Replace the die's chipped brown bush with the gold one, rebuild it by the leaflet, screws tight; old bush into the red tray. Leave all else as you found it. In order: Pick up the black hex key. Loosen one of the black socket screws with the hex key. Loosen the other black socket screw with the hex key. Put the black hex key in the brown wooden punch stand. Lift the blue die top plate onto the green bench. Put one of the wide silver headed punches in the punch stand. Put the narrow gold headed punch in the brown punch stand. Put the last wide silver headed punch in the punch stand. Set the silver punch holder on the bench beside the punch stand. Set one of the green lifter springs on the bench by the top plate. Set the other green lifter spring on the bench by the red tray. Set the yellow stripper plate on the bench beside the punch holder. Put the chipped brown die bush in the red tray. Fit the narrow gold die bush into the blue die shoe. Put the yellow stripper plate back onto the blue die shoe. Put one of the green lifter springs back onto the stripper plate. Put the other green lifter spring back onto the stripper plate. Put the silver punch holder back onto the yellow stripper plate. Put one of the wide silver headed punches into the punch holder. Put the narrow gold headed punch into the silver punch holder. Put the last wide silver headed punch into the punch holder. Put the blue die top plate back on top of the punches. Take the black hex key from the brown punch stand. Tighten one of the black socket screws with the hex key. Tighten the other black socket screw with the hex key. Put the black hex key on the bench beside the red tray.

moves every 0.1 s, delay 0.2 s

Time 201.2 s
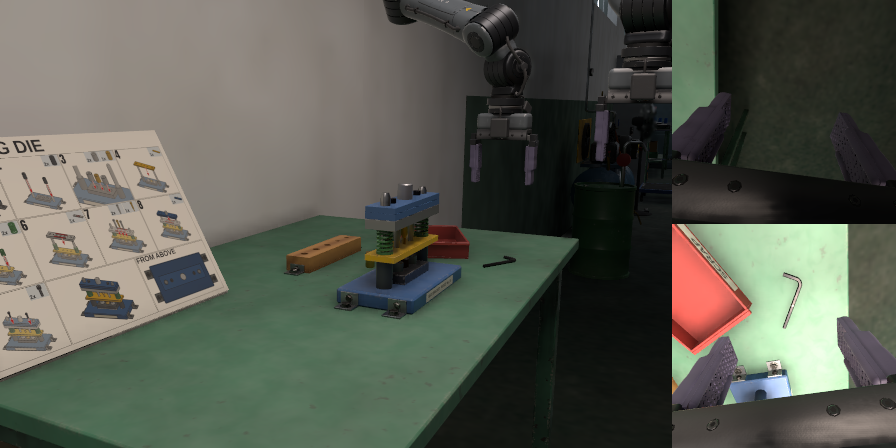C510 R577534569500600500588500453094e533439622 L608517492500600500588500453094e687489522

hold
R500497500 L500497500
R500491500e500491500 L500491500e500491500
R499483500e500482500 L500483500e500482500
R499477499e500478500 L499476500e500478500
R500475500e500478500 L500475500e499478499
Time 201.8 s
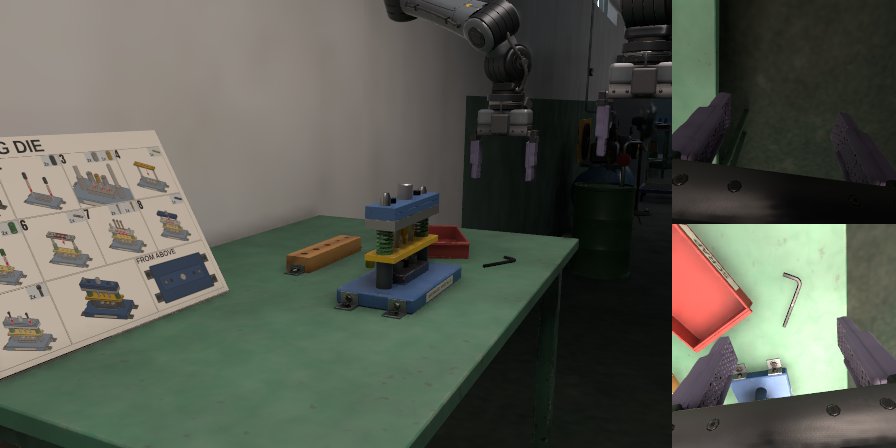C510 R577531569500600500588500453094e533437622 L608514492500600500588500453094e687487522

R501475500e500478500 L500476500e499478499
R500478500e500479500 L500479500e500479500
R500483500e500480500 L500483500e500480501
R500490500e500485499 L500489500e501484502
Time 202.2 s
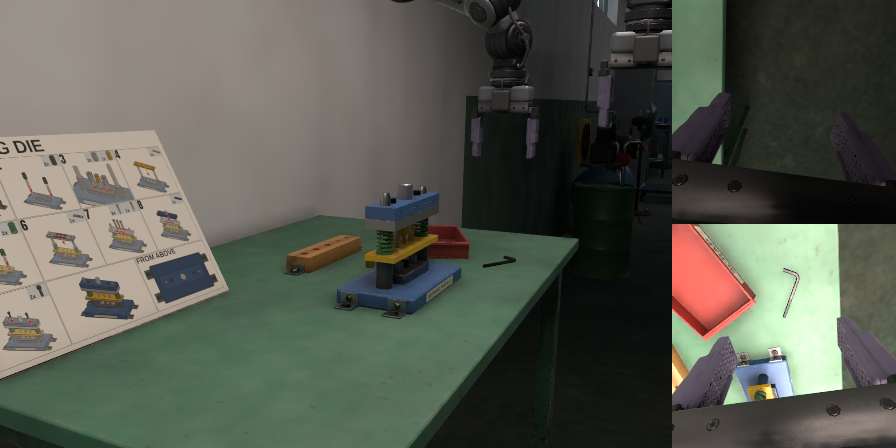C510 R577520569500600500588500453094e533427622 L608503492500600500588500453094e687478521

hold
hold
hold
hold
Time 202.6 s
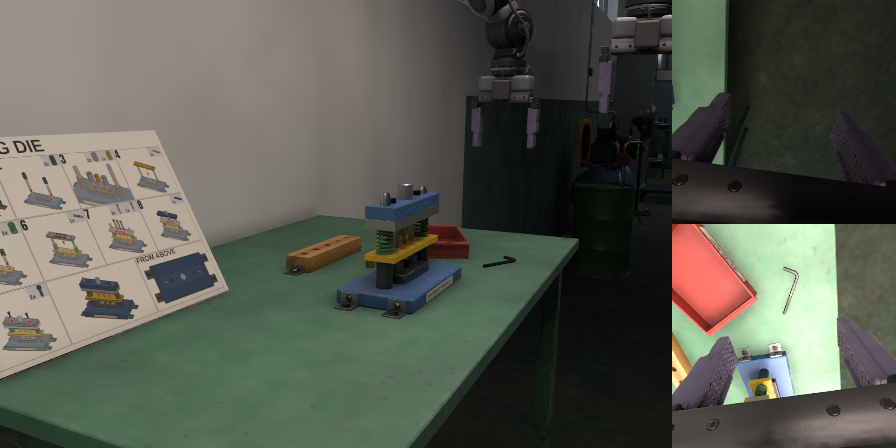C510 R577517569500600500588500453094e533421622 L608499492500600500588500453094e687471522

hold
B500500498
B500500493
B501501484
B502502475
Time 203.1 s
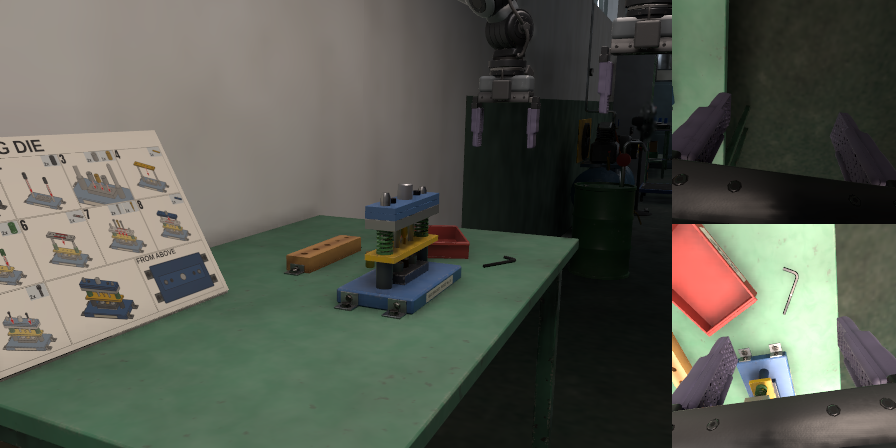C510 R577516569500600500588500453094e533421622 L608499492500600500588500453094e687471522

B502502467
B502502459
B503502451
B504502444
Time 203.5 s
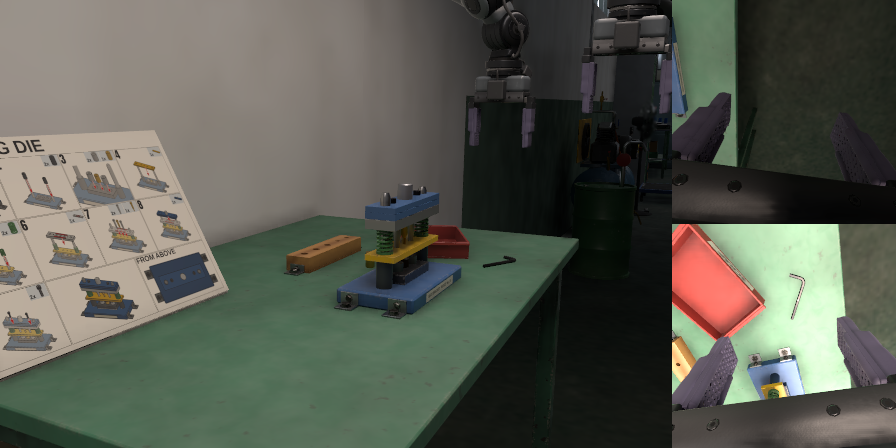C510 R576516575500600500585500447094e536421631 L601499496500600500585500447094e682471520

B504503438
B504504433
B504504428
B505503425
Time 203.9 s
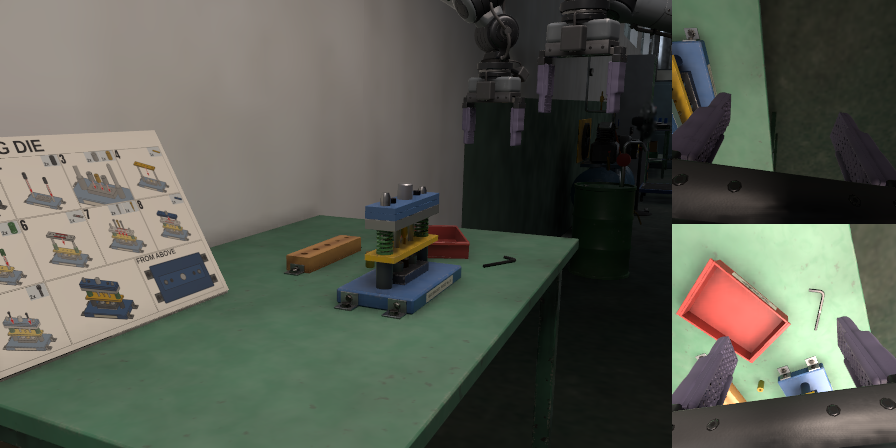C510 R575516590500600500575500434094e546421652 L587499508500600500575500434094e671471518

B505503422
L500500500 B505504420
B505504419
B505504420
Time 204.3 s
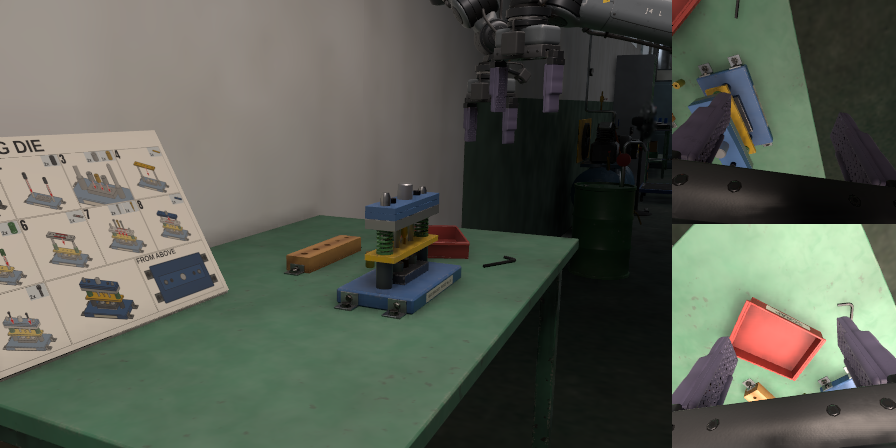C510 R579516610500600500558500418094e564421677 L571499527500600500558500418094e655471518

B505504421
B505504423
B505503427
B504503431
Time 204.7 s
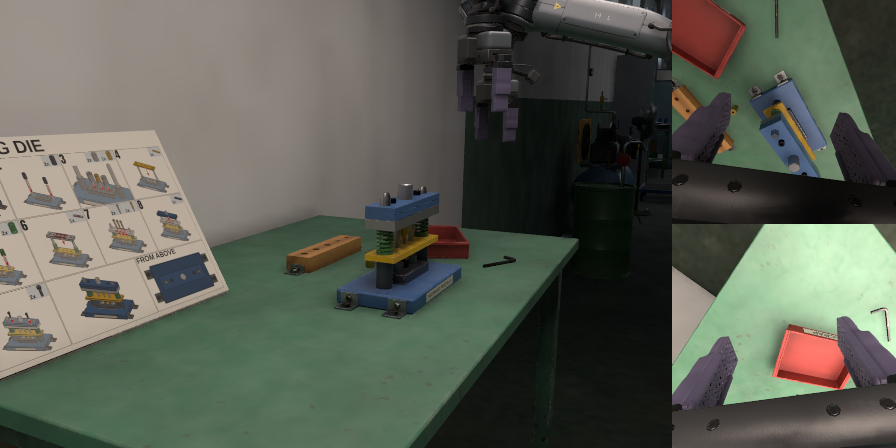C510 R588516629500600500536500407094e590421698 L560499551500600500536500407094e639471521

B504503436
R501500500 B503503441
B503502448
B503502455
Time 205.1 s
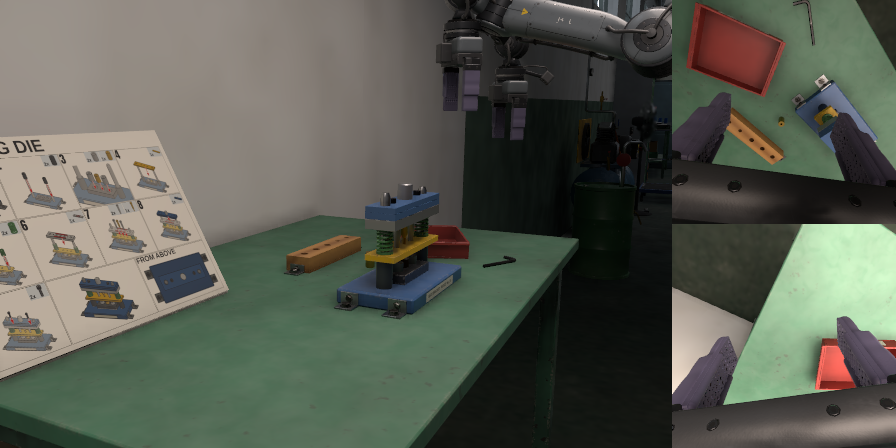C510 R599516645500600500515500401094e616421711 L556499574500600500515500401094e626471528

B502502463
B502502471
B501501480
B501500489
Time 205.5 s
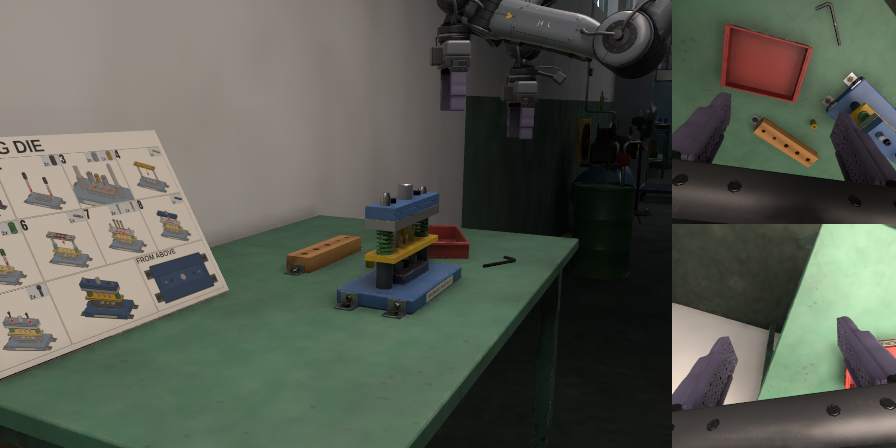C510 R608516653500600500501500400094e634421716 L555499589500600500501500400094e618471534

hold
hold
hold
hold
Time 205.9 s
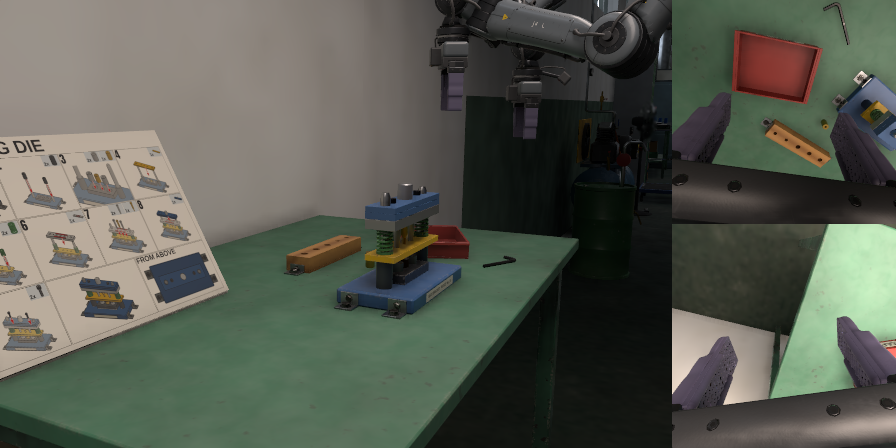C510 R611516655500600500497500400094e639421718 L555499594500600500497500400094e616471536

hold
L499502495500495500460
L500505489500490500460
L509512481500489500460
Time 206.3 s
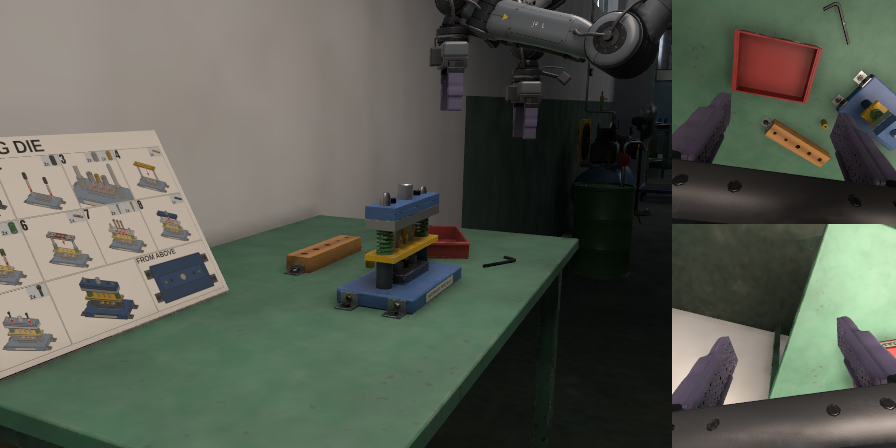C510 R611516655500600500497500400094e639421718 L555499593500600500498500400094e616471536

L520519475500489500500
L527527472500490500500
L528532472500491500460
L528537474500491499460
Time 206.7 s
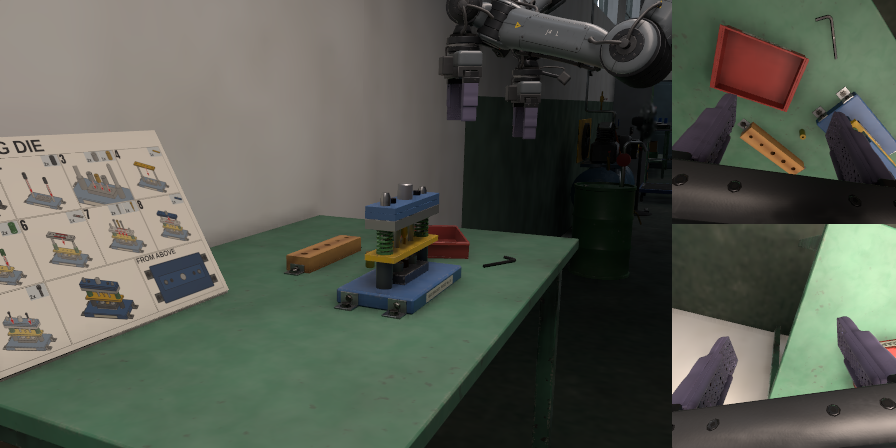C510 R611516655500600500497500400094e639421718 L561506584500600500515500401077e620475528

L526540477500490499470
L522543480500490500500
L519545483499490500500
L516547487499490500500
